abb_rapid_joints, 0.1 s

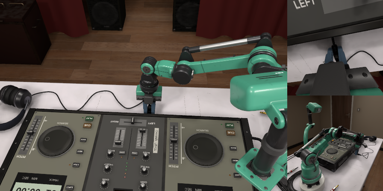R joints -31 64 113 6 91 -104, 386 251 936, -7 8 -99, 72 70 1, 13. Camera -47 611 1614, 54 -42 -73, -65 -76 -4
MoveAbsJ [-30.7,63.7,113.2,5.9,91.1,-103.5], vmax, fine, tool0;
g_MoveTo 13.2;

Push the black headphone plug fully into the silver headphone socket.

MoveAbsJ [-31.0,63.7,113.7,5.9,91.1,-103.2], vmax, fine, tool0;
g_MoveTo 0.2;
